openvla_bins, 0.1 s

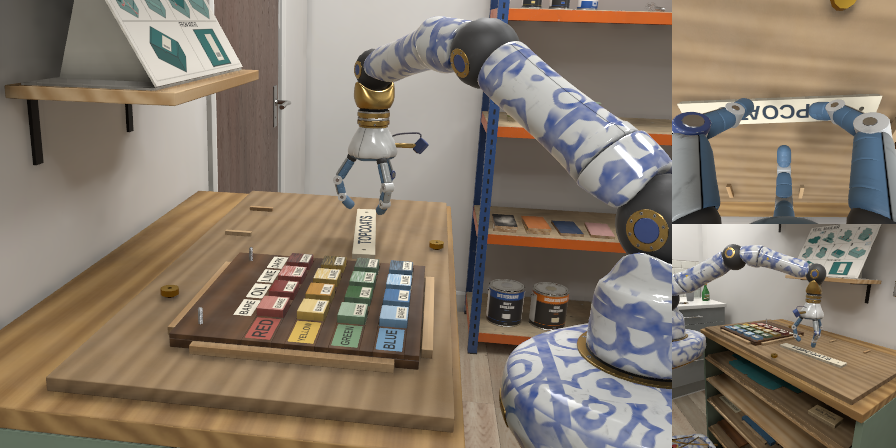R 67 -38 1329, -2 96 27, -58 21 -79, 66, tips 0 -45 146, 34 19 143, -34 20 143. Base. Camera 418, 3 -96 -28

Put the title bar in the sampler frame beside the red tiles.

128 128 129 128 126 127 114 128 129 128 126 126 128 130 126 128 128 128 128
